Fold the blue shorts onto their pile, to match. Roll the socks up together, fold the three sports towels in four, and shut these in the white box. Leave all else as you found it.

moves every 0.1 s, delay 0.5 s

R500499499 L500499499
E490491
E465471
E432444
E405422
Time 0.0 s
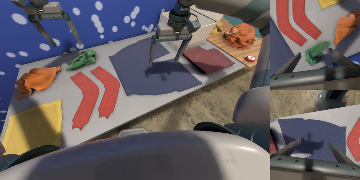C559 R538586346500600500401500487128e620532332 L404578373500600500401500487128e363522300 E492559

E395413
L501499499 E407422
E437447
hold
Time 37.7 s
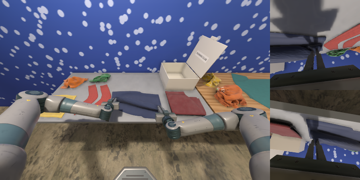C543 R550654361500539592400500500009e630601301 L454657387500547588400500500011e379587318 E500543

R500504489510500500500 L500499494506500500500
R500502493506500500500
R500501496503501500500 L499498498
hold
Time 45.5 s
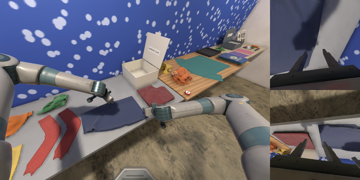C543 R524647356488579560403502478071e617587319 L447642376494589546431463563073e379542323 E500543

R483499495492495497500e481490513 L499499501492513508500
R481499494492495497500 L500500501495515505500e502504502
R481499493492495497500 L501500501496516502500e492512498
R480499493493495497500 L501501501496517501500
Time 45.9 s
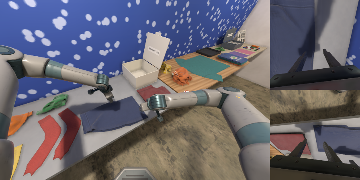C543 R518647355488589544404500473074e611583324 L446641377486593533448465577074e386536326 E500543

R479499492493495497500 L502502502496518501500
R479499492493495497500 L502502502496519501500
R479498491493495497500 L503503501496519501500
R479498491494495497500 L502503501495519501500
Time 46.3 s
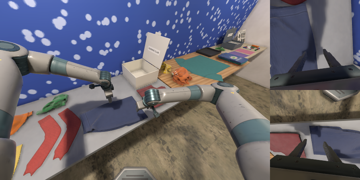C543 R512647353489593535405501467074e604579329 L446641378485595529463468587074e388536327 E500543

R479499490494496498500 L503504501495519501500
R479499490494496498500 L503504501495519501500
R479499490494496498500 L503505500496520501500
R480499491495496498500 L503505500496520501500
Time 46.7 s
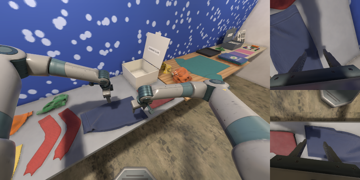C543 R504647350491596526408501461074e595578333 L446642379490596526485472595074e386538326 E500543

R481499490495496498500 L503505500496519501500
R482499490495497498500 L503504501496519502500e506503504
R483499490496497498500 L503505501496519502500e506503504
R484499491496497498500 L503505500496519501500e506503504
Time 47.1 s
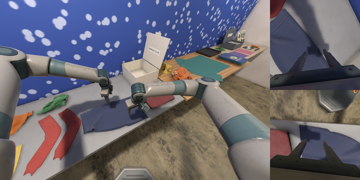C543 R497646347492598518410501456074e587578335 L447644379495597522509479597074e386539326 E500543

R486499491496497499500 L502506500495518501500e505507504
R487499491497498499500 L502505500495518501500e505508504
R489500491497499499500 L502506500496518501500e505508504
R490501491497500499500 L502505500496517501500e507508505
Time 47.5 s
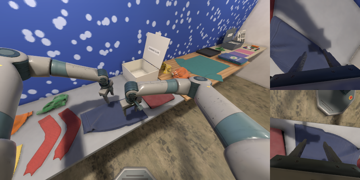C543 R490646344495599512412501453074e578578337 L448646380498598518533484593074e387540326 E500543

R491503492497500499500 L502505499496517501500
R491505492498500499500 L502504500496516501500
R491507493498500498500 L502505499497515501500
R491508492498500499500 L502505500497514501500
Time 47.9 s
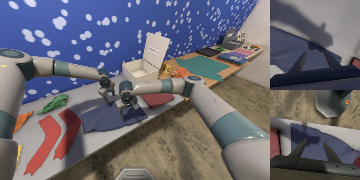C543 R485647341496600507413500450074e572578338 L449649380500599512553490584074e388542327 E500543

R492508493498500499500 L502504499497514501500
R493508493498500499500 L502503500497513501500
R493508494 L502503499498511501500
R494508494499500499500e491501500 L502503499498510501500
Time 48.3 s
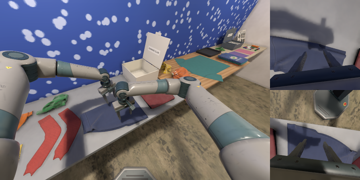C543 R481648339498600504413500450074e567579338 L449651380501600507569495572074e389544329 E500543

R495506495499500499500e492501500 L501502500498509501500
R496504496 L501501500498508501500
R497502497499500500500
L501500499500503500500
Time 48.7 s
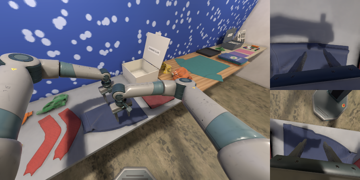C543 R478652336499600501413500450074e563581338 L450653380500600502581498558074e391547330 E500543

L501499499500501500500
R501499499
hold
hold
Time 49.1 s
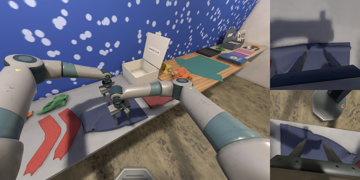C543 R476654335500600500413500450074e561582338 L450654381500600500586500551074e392548330 E500543

hold
R502499499
hold
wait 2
R501504499 L501504499
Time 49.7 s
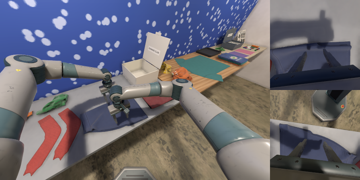C543 R476654335500600500413500450074e561582338 L450654381500600500586500551074e392548330 E500543

R500509499 L500509499
R500515499 L500514498e505509503
R499517499 L499517498e505510503
R499519498 L499518498
R499519498 L500518499
R500518498 L500517499
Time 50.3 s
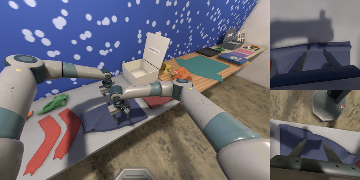C543 R476655335500600500413500450074e561583338 L450655381500600500586500551074e393549331 E500543

R500515499 L500516499
R501513498 L500513499
R501511499 L501511499
R501508499 L501508499
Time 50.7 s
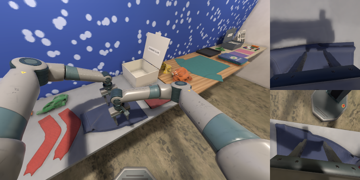C543 R476662335500600500413500450074e560587336 L449662381500600500586500551074e394553331 E500543

R501506499 L501506499
hold
hold
hold
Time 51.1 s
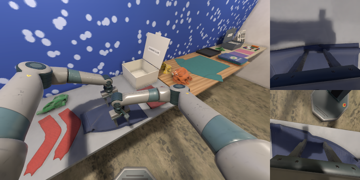C543 R476668335500600500413500450074e560590335 L449668381500600500586500551074e394557332 E500543

R500501500500500500490 L501501499500500500490
R500501499500500500490 L501501499500500500490
hold
R501501499500500500503 L500501499500500500504
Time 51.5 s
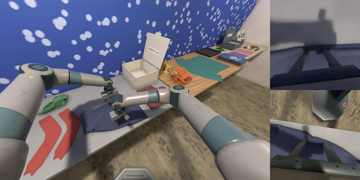C543 R476670335500600500413500450074e560591335 L449669381500600500586500551074e395558332 E500543

R501501499500500500494 L500501499500500500495
L500501498500500500490
hold
hold
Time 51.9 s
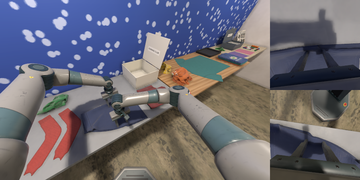C543 R475670335500600500413500450065e559591335 L449669381500600500586500551064e395558332 E500543

hold
hold
R501501499500500500490 L501501499500500500493
R501501499500500500490
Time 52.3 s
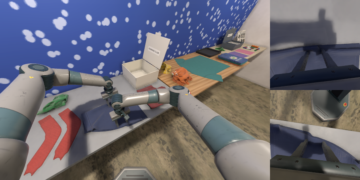C543 R475670335500600500413500450063e559591335 L449669381500600500586500551059e394558332 E500543

R501501499500500500495 L501501499500500500492
hold
R501501499500500500490 L500501498500500501493
R501501499500500500490
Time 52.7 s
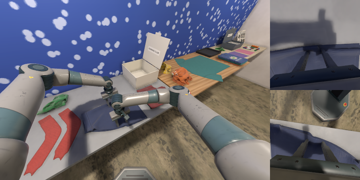C543 R475670335500600500413500450050e559591335 L449669381500600500586500551052e394558332 E500543

R501501499500500500504
L501501498500500500500
R501501499500500500490 L501501498500500500492
R501501499500500500490
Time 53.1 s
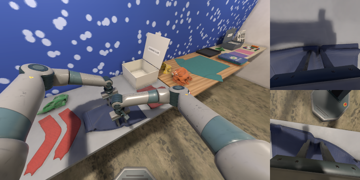C543 R475670335500600500413500450036e559591335 L449669381500600500586500551038e395558332 E500543

R501501499500500500490 L500502499
hold
R501501499500500500494 L500501499500500500492
hold
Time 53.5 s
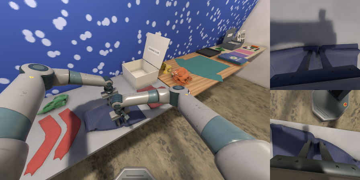C543 R475670335500600500413500450040e559591335 L449669381500600500586500551031e395558332 E500543

R501501499500500500490 L500502498500500500492
R501501499500500500490
R501501499500500500493 L501502498500500500491
L501501499500500500491
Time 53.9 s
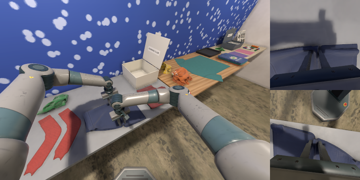C543 R475670335500600500413500450025e559591335 L449669381500600500586500551025e395558332 E500543

L500502499
L500502499500500500494
R501502499500500500494
hold
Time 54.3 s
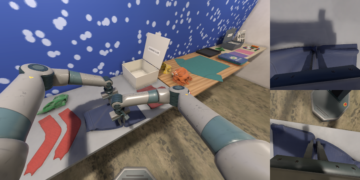C543 R475669335500600500414500450016e559591335 L449669381500600500586500551013e394558332 E500543

hold
hold
hold
hold
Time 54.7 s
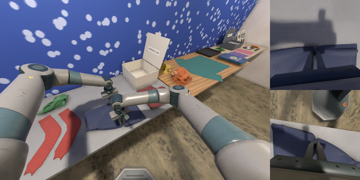C543 R475669335500600500414500450009e559591335 L449669381500600500586500551012e394558332 E500543

R502502499499500500495 L500502499500500501495
L500502499500500501495
hold
R501502498
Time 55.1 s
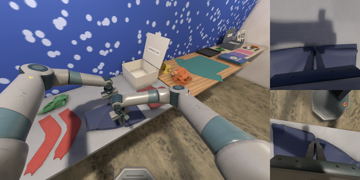C543 R475669335500600500414500450009e559591335 L449669381500600500586500551010e394558332 E500543

hold
hold
hold
hold
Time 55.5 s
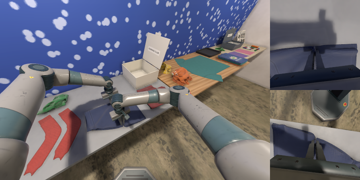C543 R475669336500600500413500450008e560591335 L449669381500600500586500551008e395558332 E500543

R501496498 L500496499
R501489498 L500489499e501493501
R501481499 L500481499e498488500
R501476499 L500475499e497486498
R502472498 L501472498e497484498
R501471498 L501470499e497485498
R501469499 L500469499e499484499
R501470499 L501469500
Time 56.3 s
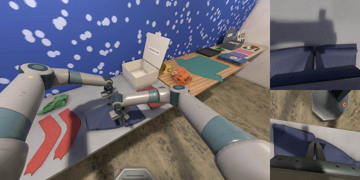C543 R475667335500600500414500450008e560590336 L449667380500600500586500551008e394555331 E500543

R501472499 L501472499
R501473499 L501473499
R501478499 L501478499
R501482499 L501481499
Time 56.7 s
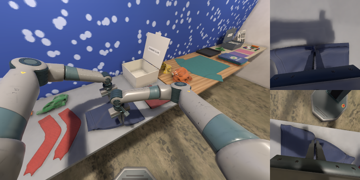C543 R475658335500600500414500450008e560584337 L449658380500600500586500551008e392549330 E500543

R501489499 L501488499
hold
R501498499
hold
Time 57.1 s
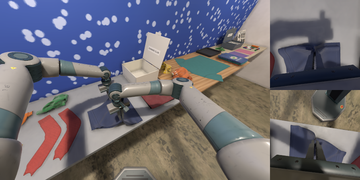C543 R475647335500600500414500450008e560579339 L449647380500600500586500551008e391543329 E500543

hold
hold
R501491499 L500491499
R501483499 L500483499e501490499
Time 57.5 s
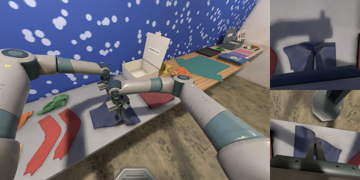C543 R476644335500600500414500450008e560577339 L449644380500600500586500551008e390542329 E500543

R501474499 L501474499
R501470498e498481503 L501469499
R502466498e500476504 L502466499
R501464498e498477503 L501464499
R501463498e500477503 L501463498
R501463499e498479502 L501462499
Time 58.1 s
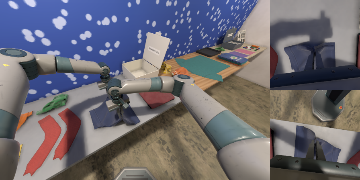C543 R476641335500600500414500450008e560574339 L449641380500600500586500551008e390539328 E500543

R502465498 L501464499
R502466499 L501466499
R502468499 L501468499
R503470499 L501470498500499500500e502486497
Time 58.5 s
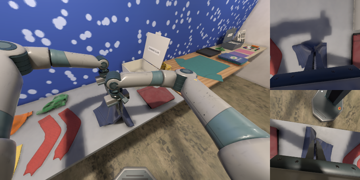C543 R476627335500600500414500450008e560566341 L449627380500600500586500551008e389532326 E500543

R504470500500498500500 L502469499500498500500
R506471501500497500500e504474500 L502470498500497500500
R507472502500496500500e507467499 L502471499500497500500e504488498
R509473502500496500500e507468498 L502474498500496501500
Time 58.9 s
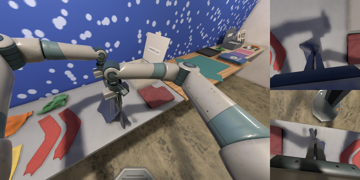C543 R476616335500600500414500450008e560558341 L449616380500600500586500551008e388527324 E500543

R510479502500496500500e508481498 L502479498500496501500
R510480504500495500500e509490499 L503480499500495500500
R514486505500494500500e511494499 L504485498500493500500
R518489507500492500500e515498499 L505489498500491500500
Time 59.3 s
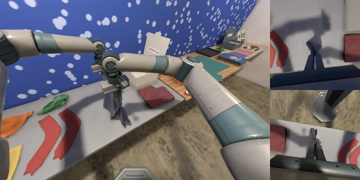C543 R477607335500600500415500448008e561550341 L449607380500600500585500553008e388522322 E500543

R523491510500490500500 L507491497500489501500
R527491512500487500500 L510492496500487500500
R531493514500485499500e529491496 L512493495501486500500
R533494515500484499500e532486494 L513494494501485500500
